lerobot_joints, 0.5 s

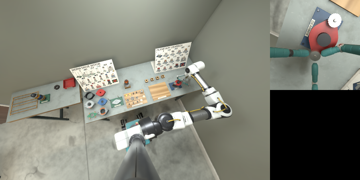R joints 95 103 -95 106 88 -87 9, 342 -676 78, 0 0 -100, 99 -12 0, 30, tips 0 -21 167, 18 11 168, -19 10 167. Torso joints 310. Base. Camera 85 -31 1009, 34 -11 -93, -33 -94 -1
{"j1.pos": 95.1, "j2.pos": 103.4, "j3.pos": -94.7, "j4.pos": 105.5, "j5.pos": 88.3, "j6.pos": -86.7, "j7.pos": 8.8, "grip.pos": 17, "thumb_x.pos": 0.0, "thumb_y.pos": -21.3, "thumb_z.pos": 167.4, "index_x.pos": 18.1, "index_y.pos": 11.4, "index_z.pos": 167.7, "middle_x.pos": -18.6, "middle_y.pos": 10.5, "middle_z.pos": 167.2, "t1.pos": 309.8, "forward.pos": 0.0, "left.pos": 0.0, "turn_left.pos": 0.0}

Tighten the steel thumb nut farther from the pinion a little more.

{"j1.pos": 94.2, "j2.pos": 103.2, "j3.pos": -95.8, "j4.pos": 105.3, "j5.pos": 88.0, "j6.pos": -84.7, "j7.pos": 9.3, "grip.pos": 17, "thumb_x.pos": 0.0, "thumb_y.pos": -19.8, "thumb_z.pos": 167.4, "index_x.pos": 17.1, "index_y.pos": 10.3, "index_z.pos": 167.7, "middle_x.pos": -17.6, "middle_y.pos": 10.0, "middle_z.pos": 167.3, "t1.pos": 309.8, "forward.pos": 0.0, "left.pos": 0.0, "turn_left.pos": 0.0}
